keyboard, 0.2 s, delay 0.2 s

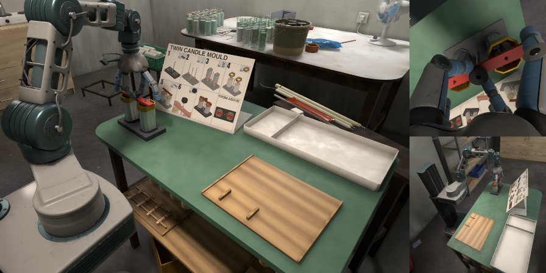R -257 444 967, 0 100 0, 43 0 90, 26, tips 0 -23 156, 97 0 155, 0 23 157, -97 0 155. Base. Camera 602, 0 55 83, 100 0 0

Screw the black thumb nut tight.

> w1 e22 x15
